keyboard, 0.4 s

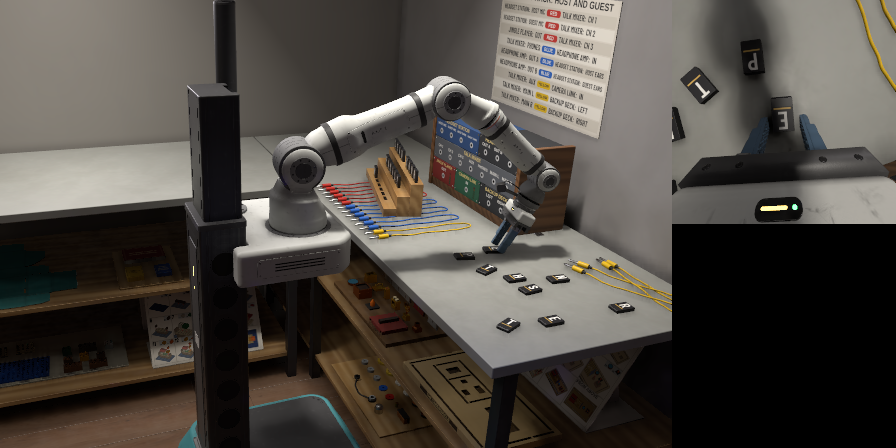R 480 775 1796, -44 90 -3, -9 -1 100, 44. Base. Camera 796, 1 38 93, 100 -3 0

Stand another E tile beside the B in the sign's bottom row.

> f4 j6 x22
